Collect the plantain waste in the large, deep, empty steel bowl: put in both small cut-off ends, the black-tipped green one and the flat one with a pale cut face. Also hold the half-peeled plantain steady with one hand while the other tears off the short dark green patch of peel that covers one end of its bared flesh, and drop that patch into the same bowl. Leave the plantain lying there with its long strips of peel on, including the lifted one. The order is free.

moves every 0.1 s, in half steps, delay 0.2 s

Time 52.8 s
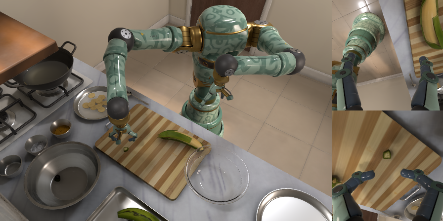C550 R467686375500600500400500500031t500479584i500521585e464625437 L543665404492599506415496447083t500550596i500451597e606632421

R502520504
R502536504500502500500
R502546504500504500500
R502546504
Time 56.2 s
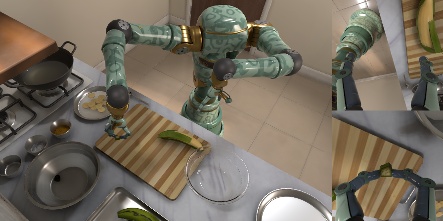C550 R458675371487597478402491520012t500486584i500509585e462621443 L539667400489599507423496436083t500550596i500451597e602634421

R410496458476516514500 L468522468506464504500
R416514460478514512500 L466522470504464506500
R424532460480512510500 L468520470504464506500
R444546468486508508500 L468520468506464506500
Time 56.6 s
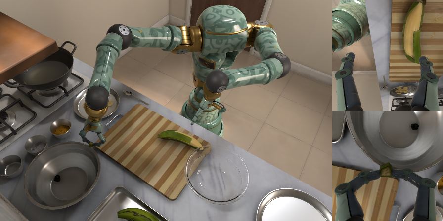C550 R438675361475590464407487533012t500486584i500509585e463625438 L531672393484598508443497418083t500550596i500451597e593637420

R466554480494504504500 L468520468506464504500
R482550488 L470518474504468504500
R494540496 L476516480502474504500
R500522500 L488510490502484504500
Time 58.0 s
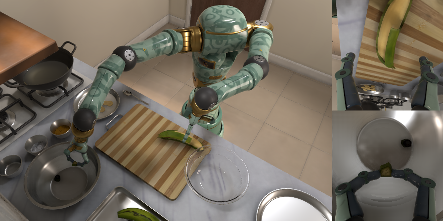C550 R428689354470587460409486538012t500486584i500509585e467637429 L521678384477597506474500403083t500550596i500451597e580641422

R504498506t500502499i500498499 L506516504t500495500i500505500
Rt500501500i500499500 L506536504
Rt500498500i500502500 L508550504500502500500t500495500i500505500
R504494506t500496500i500504500 L508556502t500496500i500504500
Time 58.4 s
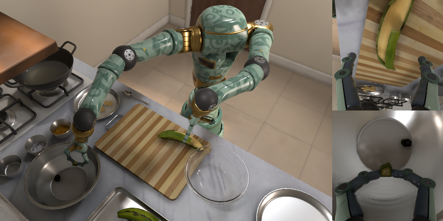C550 R428689355470587460409486538012t500486584i500510585e467637429 L522682384477597507474500403080t500546597i500455597e581643422

R508476510t500495500i500505500 L506548502t500496500i500504500
R512456514t500498500i500505500 L504534504i500504500
R526440522 L504516506t500497500i500504500
R542432530500500498500t500501500 L504504504i500504500
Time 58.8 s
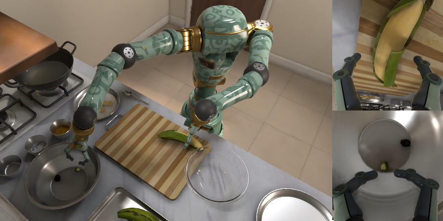C550 R429685355470587460409486538021t500482585i500514585e466633431 L522692383477597507473500404070t500541597i500460597e582648421

R564444540498504490500t500501500e476464552 Lt500497500i500504500
R580464546498508482500t500501500e476474554 Li500504500
R588482546496508478500 Lt500497500i500504500
R592494546496508476500 Lt500497500i500504500
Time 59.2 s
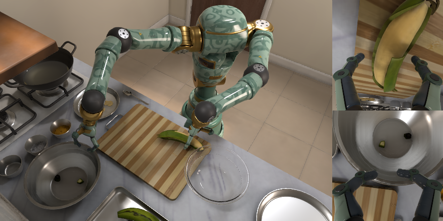C550 R442674362475588460409493541022t500483584i500516585e461625442 L523693383477597507473500404062t500537597i500464597e582649421

R594500546498508476500 Lt500503500i500504500
R594502546498510478500 Li500504500
R592502546498510478500 Lt500503500i500505500
R592502546496508478500 Li500505500
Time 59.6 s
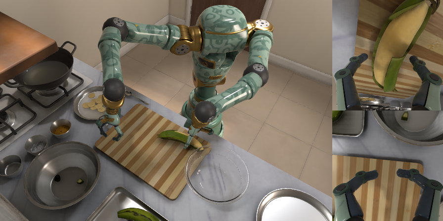C550 R462674371488590458412509547022t500483584i500516585e458623451 L523693383477597507473500404059t500538597i500469597e581649421

R592502546496508476500 Li500505500
R592502546498508476500 Li500505500
R592504546498508476500 Li500505500
R590508546498508478500 Li500505500
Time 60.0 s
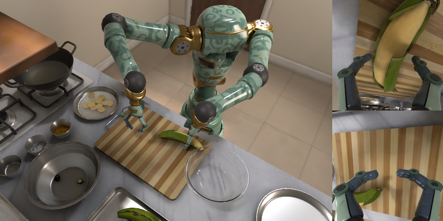C550 R482675380501590457418525551022t500483584i500516585e457622456 L523693383477597507473500404054t500539597i500475597e581649422

R586518544496510478500 Lt500495500i500502500
R580528540496508480500 Lt500488500i500511498
R568532534498506482500e502510480
R554532528498506484500e502512480 Lt500491499i500512497
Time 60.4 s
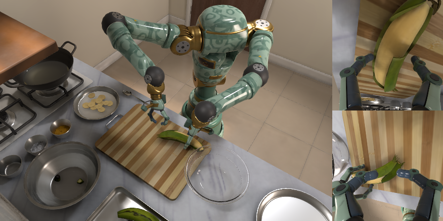C550 R501679389512588454427539556022t500483584i500516585e457623455 L523693384477597507473500404045t500534597i500478597e581649422

R538526522498506488500 Lt500492499i500510497
R528518516500504492500 Lt500492499i500512497
R516510510500502494500 Lt500489499i500515496
Lt500488498i500517494
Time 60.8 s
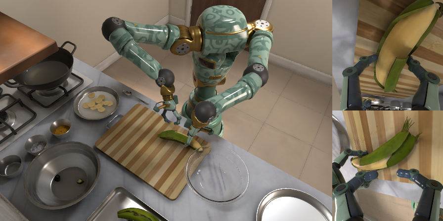C550 R510685393518586452433546558022t500483584i500516585e457625452 L523693383477597507473500404036t500529596i500482596e581649421

Lt500487498i500520493
Lt500485497i500522491
Lt500484497i500523490
Lt500483497i500525489
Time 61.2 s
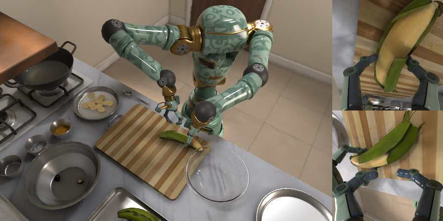C550 R511685394519586452434547558022t500483584i500516585e456626451 L523693383477597507473500404034t500527596i500482597e581649421

R500498500 Lt500482496i500527487
R498500500 Lt500481496i500528486
Lt500480495i500529484
Lt500479494i500531483
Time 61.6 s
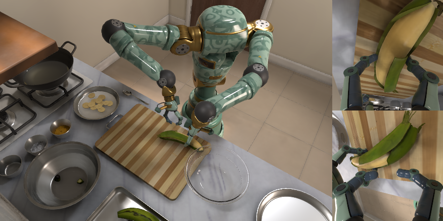C550 R510685393519586452433547558022t500483584i500516585e457626451 L523693383477597507473500404034t500527596i500482597e581649421

Lt500478494i500532482
Lt500477493i500533480
Lt500477493i500534479
Lt500476492i500535477
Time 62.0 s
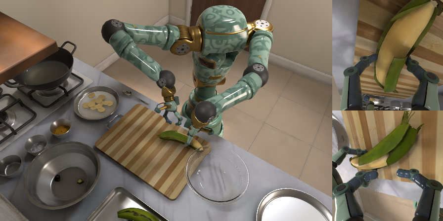C550 R510686393519586452434547558022t500483584i500516585e456626451 L523693383477597507473500404034t500526596i500482597e581649421

Lt500475492i500536476
Lt500474491i500537474
Lt500473491i500538473
Lt500472490i500539471
Lt500471489i500540469
Li500540468
hold
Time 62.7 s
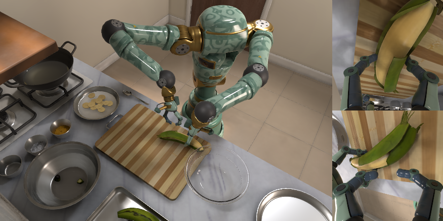C550 R510686393519586452434547558022t500483584i500516585e456626451 L523693383477597507473500404033t500526596i500482597e581649421

Li500540469
hold
hold
hold
Li500540468
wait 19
Li500540467
hold
hold
Li500539468
hold
Li500540467
hold
hold
Li500539467
hold
hold
Lt500471490
hold
hold
hold
hold
hold
hold
R504516500494498502500
R506534496490496502500
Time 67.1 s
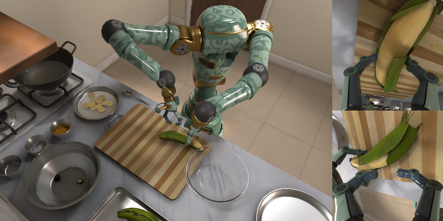C550 R510686393519586452434547558022t500483584i500516585e456626451 L523693383477597507473500404033t500526596i500482597e581649421

R504534492
R498526490
R496516496498500502500
R494508504
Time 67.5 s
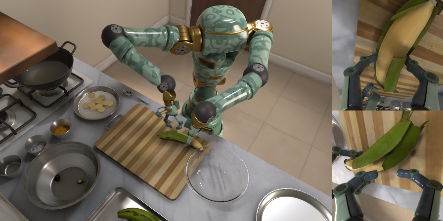C550 R511692391519584449432549555022t500483584i500516585e456630448 L523693383477597507473500404033t500526596i500482597e581649421

R494506508
R494504506
R492504506t500501501 Li500539466
R492506508t500502501
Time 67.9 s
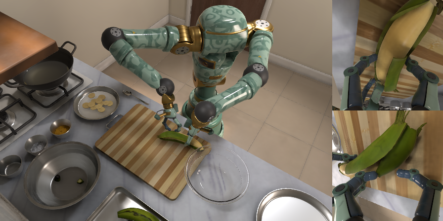C550 R509694391519583448432549554023t500482584i500516585e455632449 L523693384477597507473500404033t500526596i500482597e581649422

R492506508
R492506508502500500500t500505501
R490508510t500507500
R490508510t500509499
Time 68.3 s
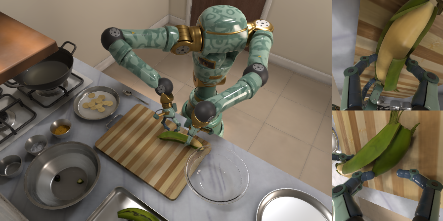C550 R508694392519583448432549554027t500478585i500516585e454634451 L523693384477597507473500404033t500526596i500482597e581649422

R490510510t500511498
R490510512t500514497
R488508512t500516496 Lt500470488i500540470
R488508512t500518495 Lt500471488
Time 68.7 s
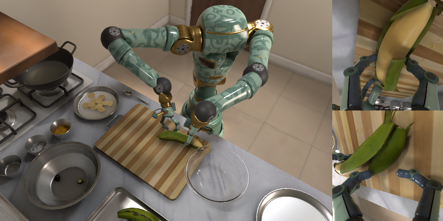C550 R507694394520583448432550553030t500475586i500516585e454634453 L522693384477597506473500404032t500525596i500482597e581649422

R490508514t500520494 Lt500472488
R490506514t500521492 Lt500475490i500541468
R492504514t500523490 Lt500477491
R494504514t500525489
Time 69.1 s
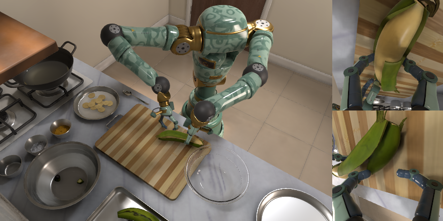C550 R506695395520583448432550553032t500473588i500516585e454631454 L522693384476597507473500404030t500520594i500479598e581649422

Lt500478492
Rt500525488
Rt500526488
hold
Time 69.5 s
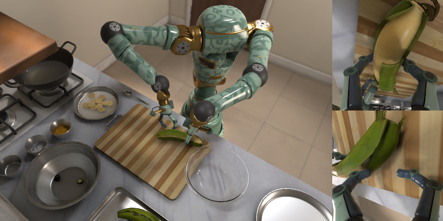C550 R506694396520583448432550553031t500474589i500516585e454630455 L522693384476597507473500404030t500520594i500479598e581649422

R494506508 Lt500479492i500542467
hold
hold
hold
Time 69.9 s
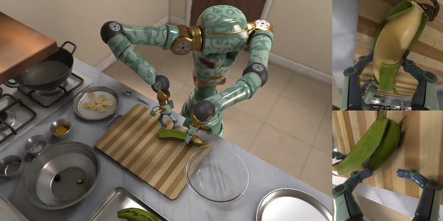C550 R506694396520583448432550553030t500475589i500516585e454630455 L521693384476597507473500404030t500520594i500479598e581649422

hold
hold
hold
Li500542466
R494506508
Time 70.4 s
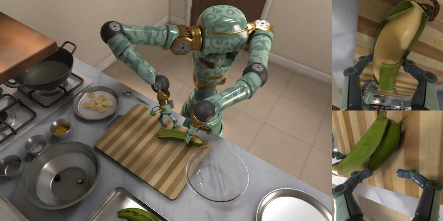C550 R506694396520583448432550553030t500475589i500516585e454630455 L521693384476597507473500404030t500520594i500479598e581649422

R492504512
Rt500524487 Lt500479493
R496502508t500516490 Lt500478492
Rt500492503 Lt500475490i500540467
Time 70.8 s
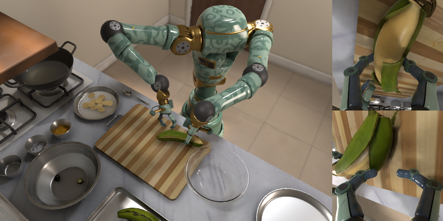C550 R505695397519584449432549554009t500496580i500516585e454629456 L522693383477597507473500404030t500522595i500481598e581649422

Rt500487506 Li500540468
Rt500488505
hold
Rt500497501
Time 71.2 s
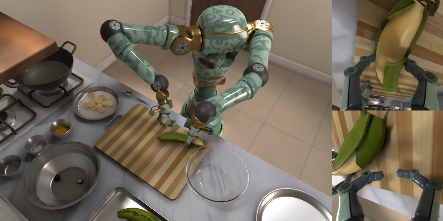C550 R505695397519584449432549554018t500486583i500516585e454629456 L523693383477597507473500404030t500523596i500482597e581649421

hold
hold
hold
hold
hold
hold
hold
hold
hold
hold
hold
hold
Li500540467
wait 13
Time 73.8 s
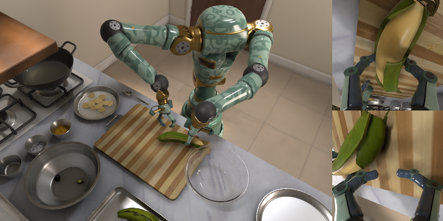C550 R505695397519584449432549554022t500483584i500516585e454629456 L523693383477597507473500404030t500523596i500482597e581649421

hold
hold
hold
hold
hold
hold
hold
hold
hold
hold
hold
hold
hold
hold
hold
hold
hold
hold
hold
hold
hold
hold
hold
hold
hold
hold
hold
hold
hold
hold
hold
hold
hold
hold
Lt500474490
hold
hold
Li500540466
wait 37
Lt500475491
hold
hold
Lt500474490
hold
hold
hold
hold
R504494498488498504500
R506490492476498508500
R510490490472498508500
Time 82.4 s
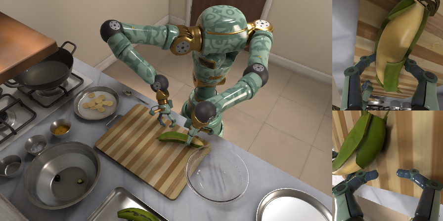C550 R505695397519583448431549554022t500483584i500516585e454630456 L523693383477597507473500404030t500523596i500482597e581649421

R512490488476496508500
R518488482484498506500
R522490480
R514498484
